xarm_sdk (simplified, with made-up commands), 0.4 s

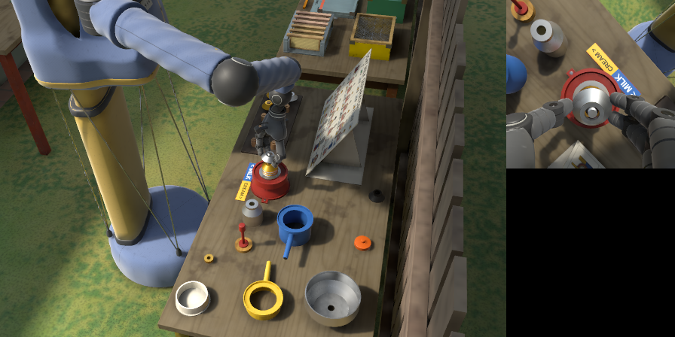R 575 -262 147, -14 -10 -98, -56 83 0, 52, tips 0 -37 176, 15 37 178, -15 37 178. Base. Camera 698 -1681 1507, -9 70 -71, 100 9 -4
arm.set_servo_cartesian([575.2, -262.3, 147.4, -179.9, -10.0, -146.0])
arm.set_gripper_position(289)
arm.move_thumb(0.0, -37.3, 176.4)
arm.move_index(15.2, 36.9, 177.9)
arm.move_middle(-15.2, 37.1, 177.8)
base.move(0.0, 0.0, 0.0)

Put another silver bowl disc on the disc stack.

arm.set_servo_cartesian([572.1, -265.1, 141.9, -179.9, -9.9, -146.0])
arm.set_gripper_position(205)
arm.move_thumb(0.0, -23.0, 173.0)
arm.move_index(15.2, 24.3, 175.1)
arm.move_middle(-15.2, 25.5, 175.7)
